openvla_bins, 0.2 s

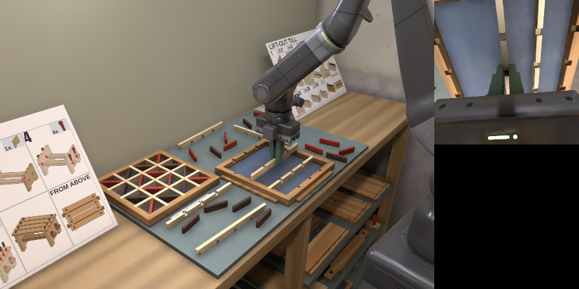R 163 39 1063, 3 88 48, 74 30 -60, 7. Base. Camera 575, -1 -89 -46

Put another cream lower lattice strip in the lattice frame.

128 134 130 128 128 128 1 128 128 128
